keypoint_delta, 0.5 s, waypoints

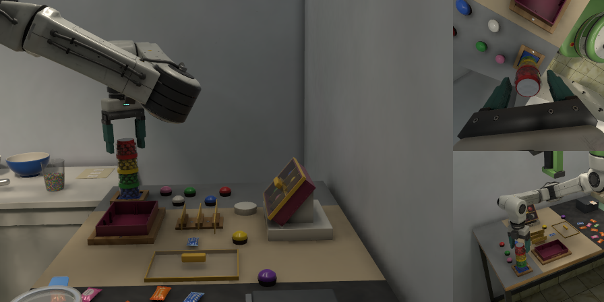R -265 259 1228, 0 100 0, -81 0 -58, 74. Base. Camera 403, -1 22 97, 100 3 0

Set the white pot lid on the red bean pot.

R524449484500493522520504498
